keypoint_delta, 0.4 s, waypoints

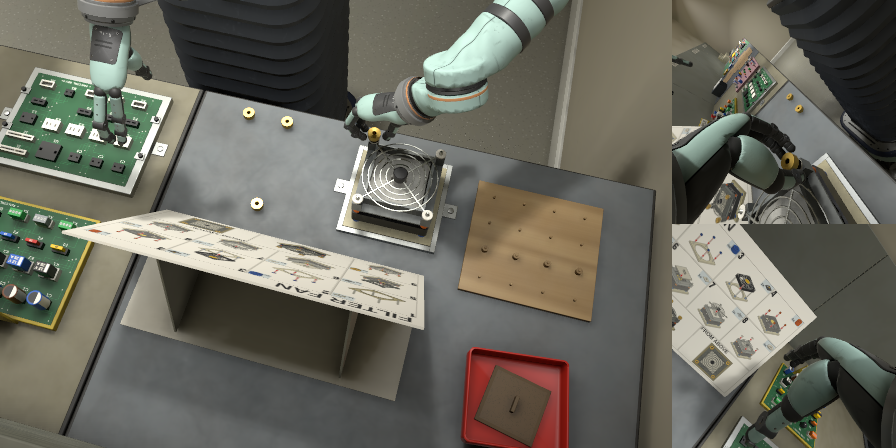R -263 689 460, 0 100 0, -25 0 -97, 81, tips 13 -10 103, 18 89 104, 3 90 105. L 57 836 508, 1 100 1, 98 -1 -19, 22, tips 13 -22 105, 21 -56 105, 6 -56 105. Base. Camera 933, 0 92 39, 100 0 0

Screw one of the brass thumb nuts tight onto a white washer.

R500500500 L500499501487500528508499469t499500500i499499500m500501500 B500500500
